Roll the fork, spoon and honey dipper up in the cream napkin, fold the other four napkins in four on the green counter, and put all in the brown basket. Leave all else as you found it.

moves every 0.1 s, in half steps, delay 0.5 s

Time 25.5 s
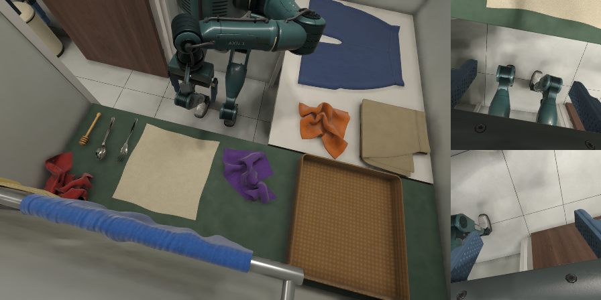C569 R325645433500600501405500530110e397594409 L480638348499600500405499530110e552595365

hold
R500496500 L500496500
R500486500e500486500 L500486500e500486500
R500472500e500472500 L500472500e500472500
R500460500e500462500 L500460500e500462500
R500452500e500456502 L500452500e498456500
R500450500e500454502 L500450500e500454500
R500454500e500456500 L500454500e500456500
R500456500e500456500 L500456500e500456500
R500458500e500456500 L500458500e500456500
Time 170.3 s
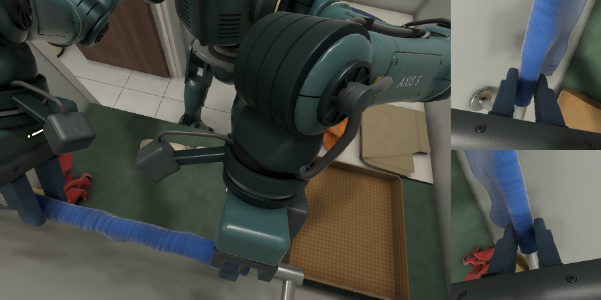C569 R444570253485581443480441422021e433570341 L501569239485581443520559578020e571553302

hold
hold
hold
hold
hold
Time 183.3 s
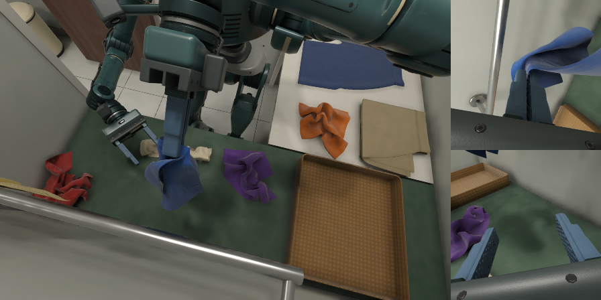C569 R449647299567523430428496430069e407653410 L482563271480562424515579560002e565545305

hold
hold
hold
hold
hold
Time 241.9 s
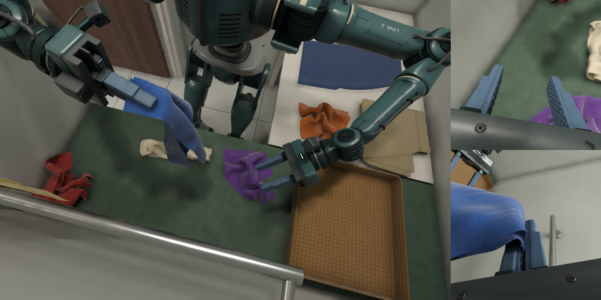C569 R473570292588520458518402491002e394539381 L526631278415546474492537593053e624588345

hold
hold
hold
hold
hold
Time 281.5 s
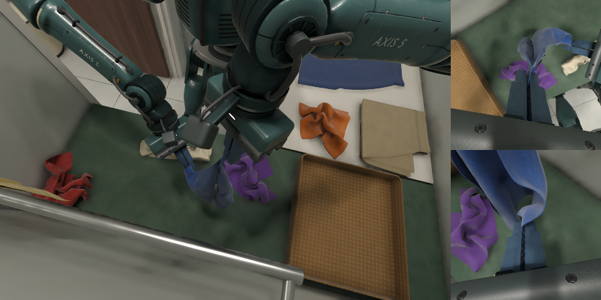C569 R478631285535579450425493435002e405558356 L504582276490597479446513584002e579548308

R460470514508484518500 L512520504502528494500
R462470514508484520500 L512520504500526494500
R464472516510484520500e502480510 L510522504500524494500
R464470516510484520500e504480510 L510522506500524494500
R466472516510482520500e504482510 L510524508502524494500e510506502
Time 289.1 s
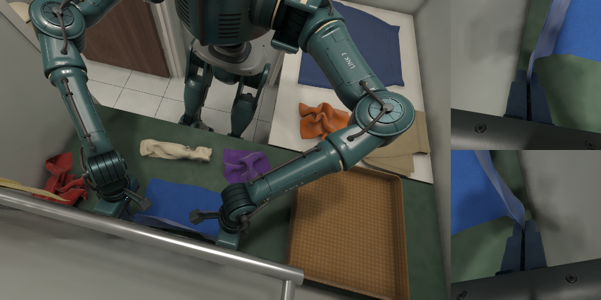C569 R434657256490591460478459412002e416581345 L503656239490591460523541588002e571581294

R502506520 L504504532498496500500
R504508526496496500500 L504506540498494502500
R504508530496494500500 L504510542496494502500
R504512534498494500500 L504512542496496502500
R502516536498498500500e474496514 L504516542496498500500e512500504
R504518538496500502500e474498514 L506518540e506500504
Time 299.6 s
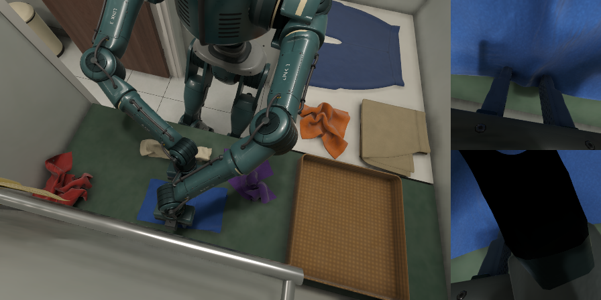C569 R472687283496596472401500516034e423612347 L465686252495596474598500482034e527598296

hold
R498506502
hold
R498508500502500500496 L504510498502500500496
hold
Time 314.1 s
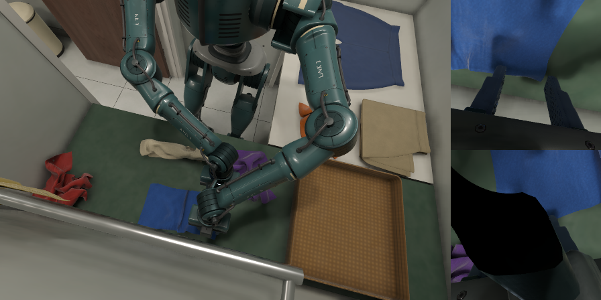C569 R498678276494596473403500523048e449608342 L491677247494596474597500477047e552588292

R468500502500508500500 L460500504500508502500 B501498521
R468500502500508500500 L460500504500508500500 B501497521
R470500502500508500500 L462500504500508500500 B501498520
R472502502500508500500 L466500504500508500500 B501498518
R478500502500506500500 L472500504500506500500e474500500 B501498515
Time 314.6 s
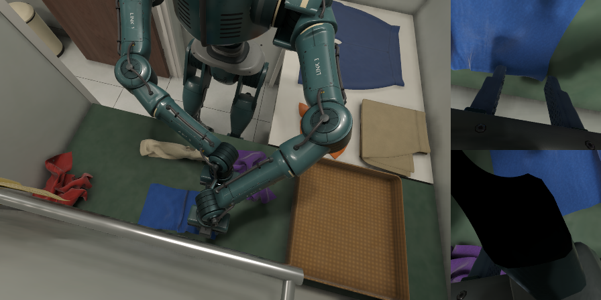C569 R498678276494596473403500523048e446608338 L490677247494597475597500477047e551590295

R482500502500504500500 L476500502500504500500e480496502 B501499512
R486500500500502500500 L482498500498504500500 B500499509
L494500500 B500499505
R498500500 L498500502
hold
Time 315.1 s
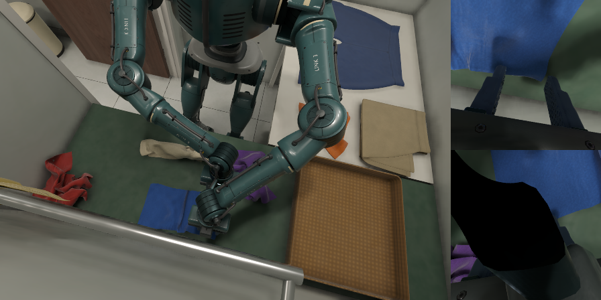C569 R498678276494596473403500523048e442609334 L491678247494597475597500477047e550591299

R500500500
hold
hold
hold
R500504496 L500504498
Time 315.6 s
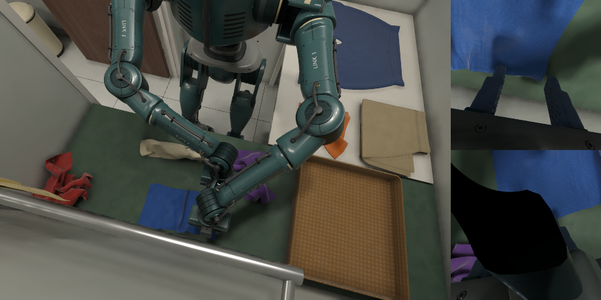C569 R498678276494596473403500523048e441609333 L491677247494596474597500477047e550591299

R500508492498502500500 L498508496498502500500
R500514488496504502500 L496514494
R500518486496504502500 L498516492498502502500
R500518486496504502500 L498518490496502502500
R500516484494504502500 L498518490
R500516486494504500500 L496516492498502500500
R500514488496504500500 L496514494498502502500
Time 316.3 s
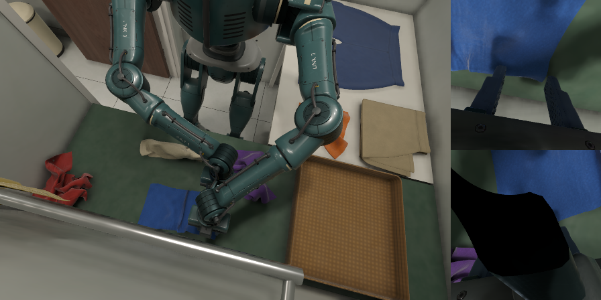C569 R498680275493596472403500524048e443610333 L490679246494596473597499476047e549592299

R500510490 L498510494
R502508494 L498506496498502500500
R500504496498500500500
L500502500
hold
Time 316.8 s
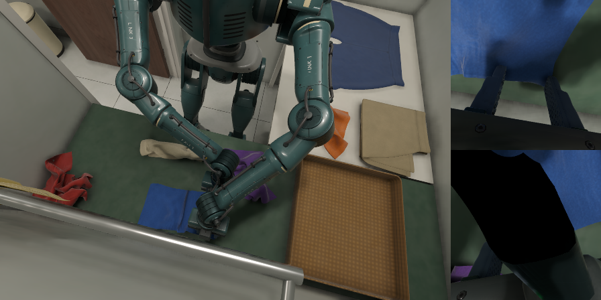C569 R498685271491594468404500528048e447612334 L490684244492595471597500474047e547596300

hold
hold
hold
R500502500 L500502500
R500506498 L500504498
R500506498 L498506498
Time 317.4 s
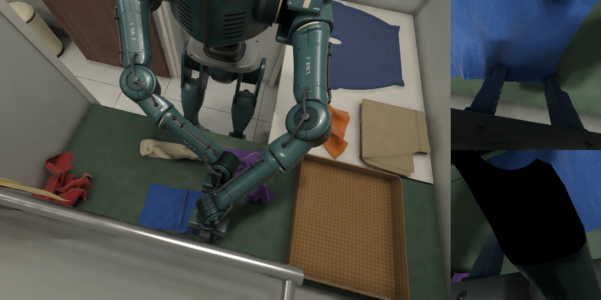C569 R498686270491594467404500528048e448612334 L489684244492595470596500474047e547597300

R500506498
R500506500 L500504500
R498504500500500500492 L500504498500500500490
R496502500 L496504500500500500490
R494502502500500500489 L494506500500500500490
R494502502 L494506502500498500493
R492504500500500500490 L492506502500500500490
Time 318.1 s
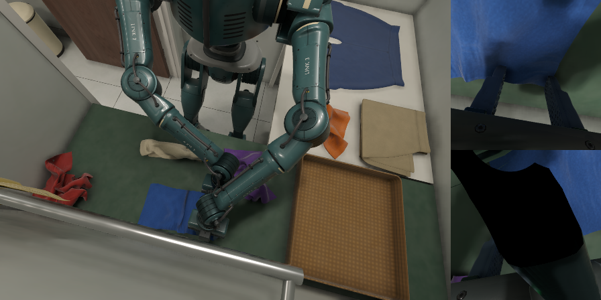C569 R498687269491594467404500528048e449613335 L489685243492595470596500474047e546598300

R490504500500500500490 L492506502500500500492
R492506500500500500492 L492506504500500500490
R492506500 L492506504
R494506502502500500493 L492508502502500500493
R492506502 L492508502
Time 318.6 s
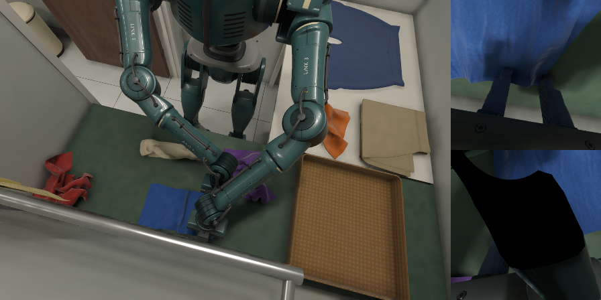C569 R497687270491594467404500528029e447613334 L488686243492595470597500474028e545598301

R492506502500500500495 L492508504500500500494
R488506502500500500495 L490506504500500500495
R490508502 L490508504
hold
hold
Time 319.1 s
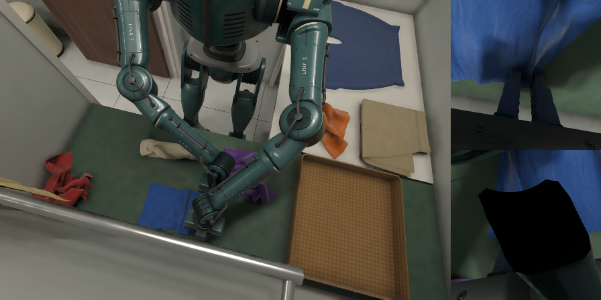C569 R495687270490594467404500528010e445613334 L486686244492595470597500474011e543599301

hold
hold
hold
R498504502502502502507
R500500502504502504522
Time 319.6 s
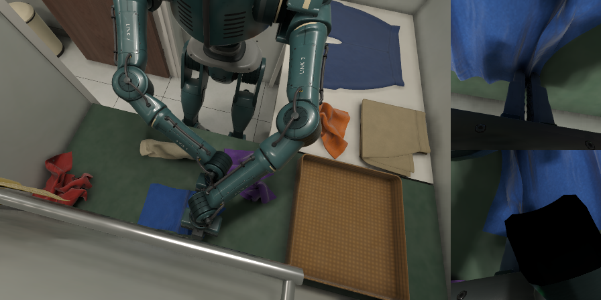C569 R493687270491594466404500527003e443613334 L484685244492595470597500474004e542599301

R506496500504500504500 L502508502
R508492498504500504526
R510494500502500504500
R512498498500502502518 L502508502
R514502498
R512502500500500500506
R510502500
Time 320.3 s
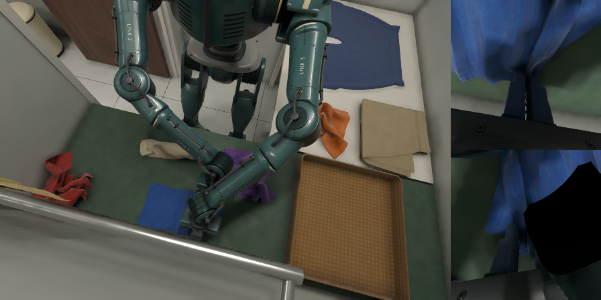C569 R494687271488594468404497528026e446613334 L484685244492595470597500474004e542599301

R508502500
hold
hold
hold
R500502498
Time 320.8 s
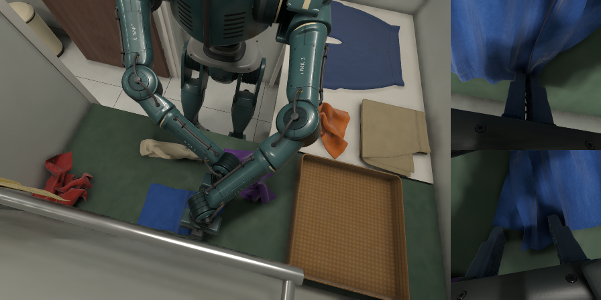C569 R497686270487594469404496528053e450613335 L484685244492595470597500474004e542599301

R500506498
R500506498
R500506498
R498506498
R498506498
R498508498
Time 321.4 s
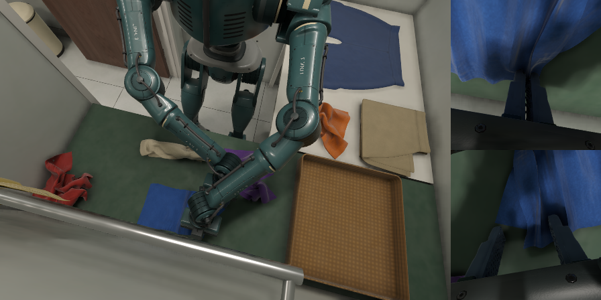C569 R497687270487594469404496528053e451613335 L484685244492595470597500474004e542599301

hold
R498506498500500502496
R496506498
R494506500500500502496
R492506500
R492506500502502500496
R490506500
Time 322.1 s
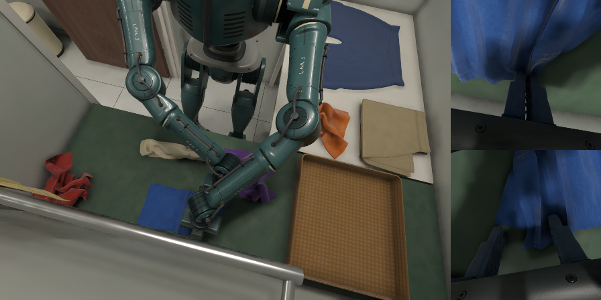C569 R497687270487594469404496528053e451613335 L484685244492595470597500474004e542599301

R492506500500500502496
R492506500500500502500
R492506500500500500496
hold
R494506500502500500496
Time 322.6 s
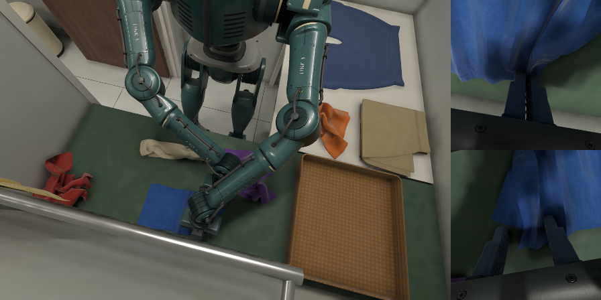C569 R497688270487594469404497528042e451614335 L484685244492595470597500474004e542599301

R494506500
R494506500500500500495
hold
R496508500500500500497
hold
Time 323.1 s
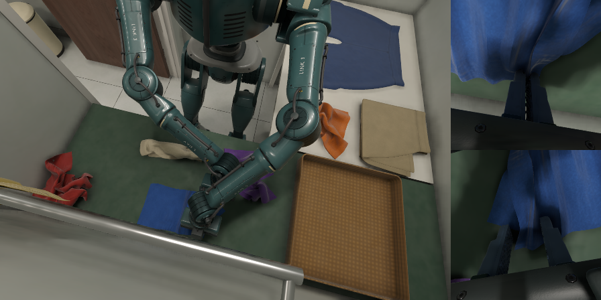C569 R496688270487594469404496528031e449614335 L484685244492595470597500474004e542599301

R496506502500500500496
R494506502
R496508500500500500496
R494508500
R496506500502500498496
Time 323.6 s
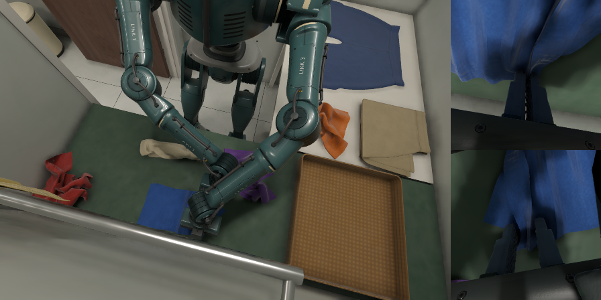C569 R495687271487594469404496528022e448614335 L484685244492595470597500474004e542599301

R496506502
R496508502500500500495
R492508502500500500495
R492506502
hold
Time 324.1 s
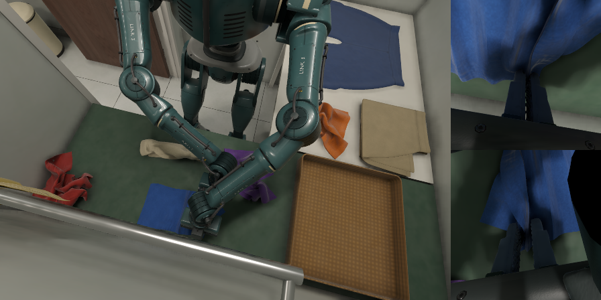C569 R494687271486594468404495528011e447614335 L484685244492595470597500474004e542599301

R496508500
hold
hold
hold
R498506500500500500506 L502506502502500500507
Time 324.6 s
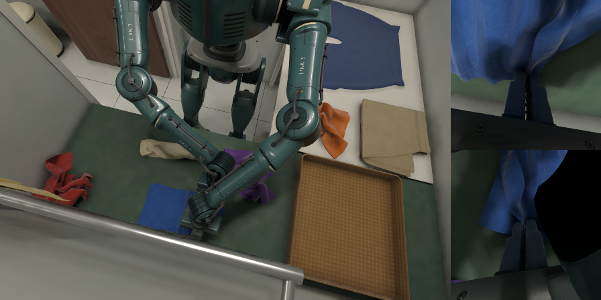C569 R493687271487594469404496528003e445614334 L484685244492595470597500474004e542599301

R498504500500500500520 L504504502502502500527
R498498502 L504498502
R496488504500500502520 L504488502500500498520
R490470508 L504470500
R484454514500500500514 L508456500500500500509
R476448516 L510454502
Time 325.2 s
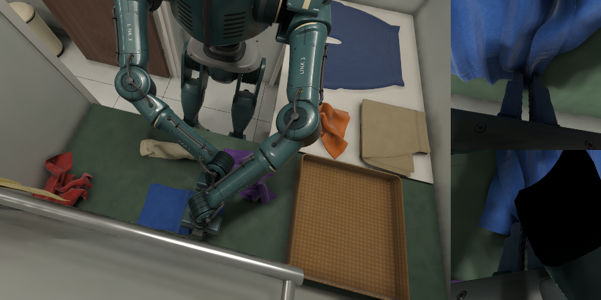C569 R493687271487594468404496528014e445614334 L484686245492595470597500474018e542599301

R472454518502498500500 L510458502
R470470514502488502500 L510472502502498500500
R472486510504478504500 L508486502504494500500
R476494506504472504500e464484502 L508494504504492500500
R476496508504470504500 L508494504502492500500
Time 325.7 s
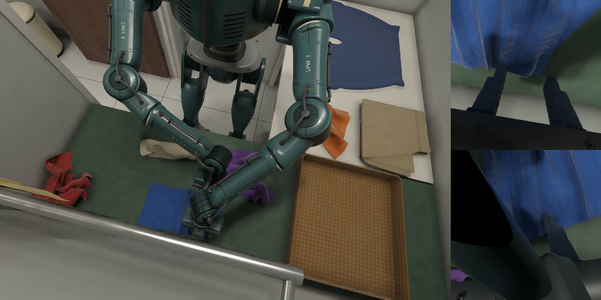C569 R489679274487594468404496528046e437610333 L486677245492595470596500474045e547593300

R474494508504470504500 L510494506502494500500
R474494508506470504500 L510494506504494500500
R474496508506470504500 L510496504504494500500
R476496508504470504500 L510496504502492500500
R476496508504470504500 L510496506502492500500
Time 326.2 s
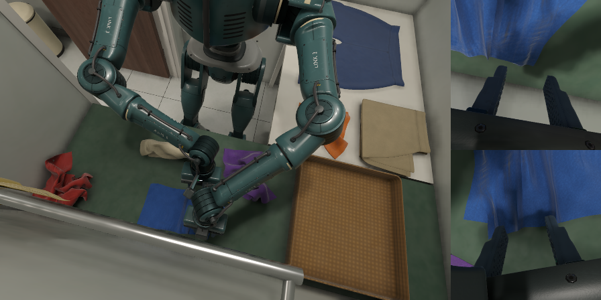C569 R482674277490594468401493508046e425606334 L488673246493596472598501478045e550590299

R476496508504470504500 L510496508504494500500e506488500
R476498508504470504500 L508498508504494500500
R476498508504470504500 L508498506502494500500
R476498508506470506500 L508498508504492500500
R478498508504470506500e480486506 L510498508504492500500
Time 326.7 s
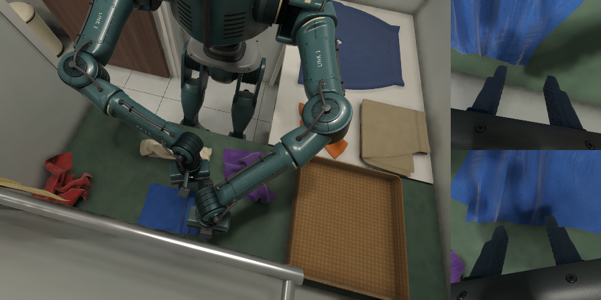C569 R475672279496595471403489479046e416604336 L491671247495596474599501485045e552589299

R478498508504470504500e480484506 L508498508502494502500
R478498506504470504500 L508498508502494502500
R480500508506470504500 L506500508504492500500
R482500506504470504500 L506500508504492500500
R482500506504470504500 L506500510502494500500
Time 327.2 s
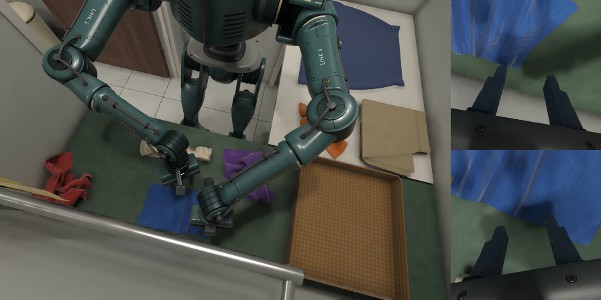C569 R469672282500597474413487452046e409601338 L494671249496597477600502491045e554587299

R482500506504472504500 L506498512502494500500
R482500506504472504500 L504500512504490500500
R484500506504470504500 L504500512506488500500
R484500504504470504500 L504500512506488500500
R484500502506470504500 L504500512506488500500
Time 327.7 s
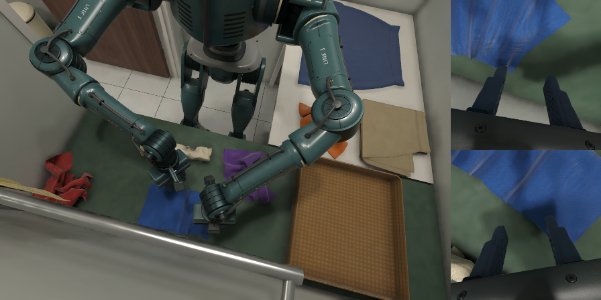C569 R463671284503598478431486429046e404599340 L495670252497598479600503498045e556586299

R484500502506470504500 L504500514506488500500
R484500502504470504500 L506502516504488500500
R484500500504470504500 L506502514504488500500
R484502500504470506500e498490500 L506500514506486500500
R484502500504470506500 L504500516506486502500
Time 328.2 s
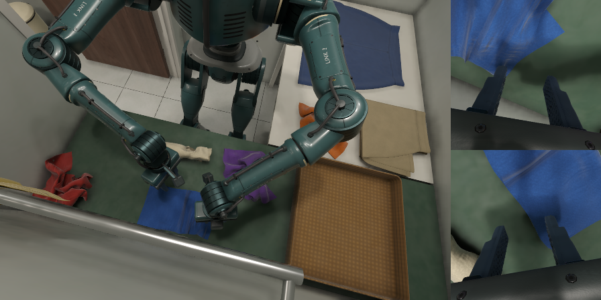C569 R459671285505599484454488412046e401598342 L497670255499599484600503508045e557586299

R484500500504470504500 L504500516506488502500
R484500498504470504500 L506500516506488500500
R484500496504470504500 L506502518506488500500
R484502496504470504500 L504502518506488500500
R486502498504470504500 L504502518506488500500
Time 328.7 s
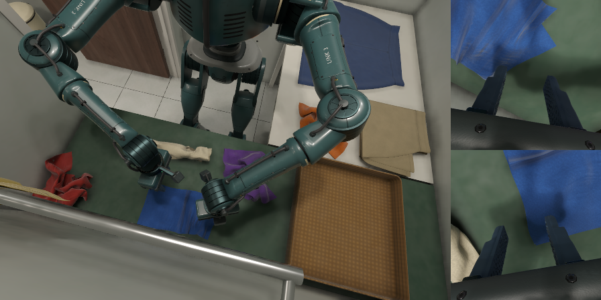C569 R454672285505599489482490402046e401596342 L498670259500599488598503520045e558586299

R486502496504470504500 L506502518504486500500
R486502496504470504500 L506502518504486500500
R488502496504470504500 L506500518506488500500e506494500
R488502496504470504500 L504500518506488502500e508496500
R488502494504474504500 L504502516504488502500e506496502
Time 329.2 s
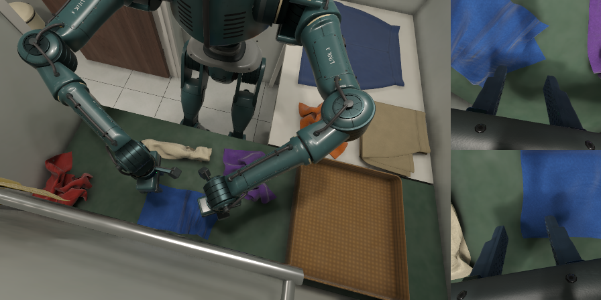C569 R450672284504600494511494401046e401596342 L499671264500600494595501532045e560586300

R490502494504476504500 L504504516504490500500
R494500496502482504500 L504502512504492500500
R496500498500488502500 L504500508
L502500504502498500500
hold
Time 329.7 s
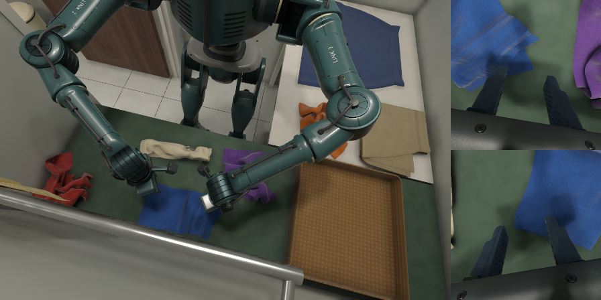C569 R447672283501600499537499407046e402597341 L501671269500600498590501543045e562585300

hold
hold
R498508498500498500500 L496508502
R496516496 L490518504
R494526496500498500500e506508498 L484526504498500502500
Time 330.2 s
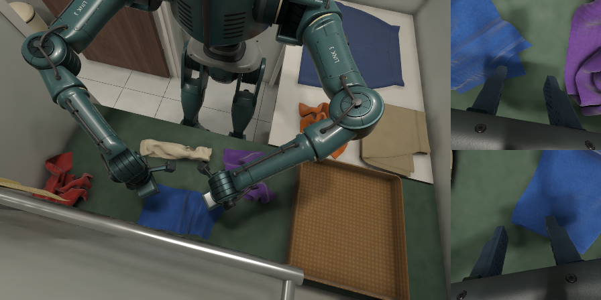C569 R446672283500600500546500411046e403597340 L501671271500600501588500547045e563585300

R492534494500496500500e508510498 L480532506
R492536494500496500500 L478534506
R492534494500496500500 L480534506498500502500
R492530494498496500500 L480530506
R494528496 L484526504
R496522496500498500500 L486520504
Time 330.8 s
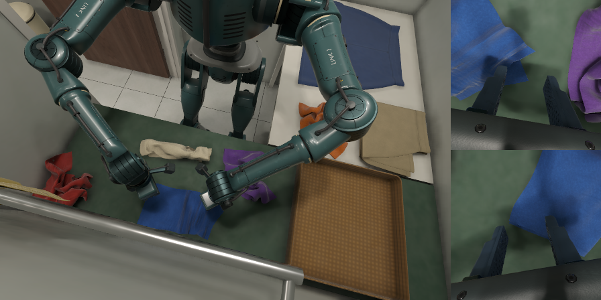C569 R444677282500600500548500412046e404599340 L499675271499600500589501547045e560588300

R496514496500498500500 L492514502
L496508502
hold
R500500500 L500500500
hold
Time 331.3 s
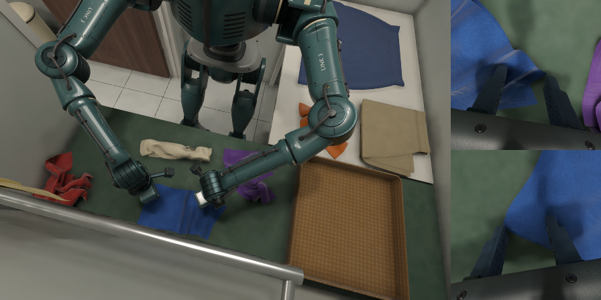C569 R442685280500600500551500414046e406603340 L494684273498600499589502547045e555593300

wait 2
R500502500 L500502500
R500504500 L500504500
R500504500 L500506500
R500504500 L498506500
R500504500500500500494 L498506500500500502492
L500506500
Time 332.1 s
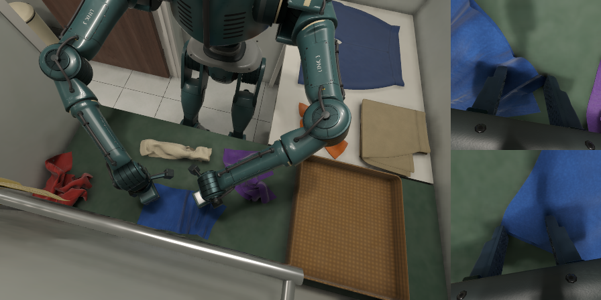C569 R442686280500600500551500414046e406604340 L493685273498600499588502547045e554594300

L502508500
R500502498
R500504498500500500493 L500506500500500500493
hold
R500502500
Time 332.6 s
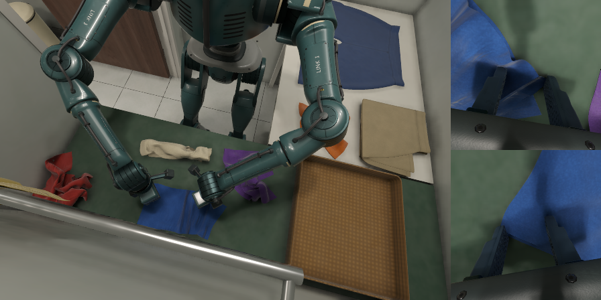C569 R442688280500600500551500414040e407604340 L493686273497600499588503547038e554595300

R500504500
R498506500
hold
R500506500 L502506502500500500503
hold
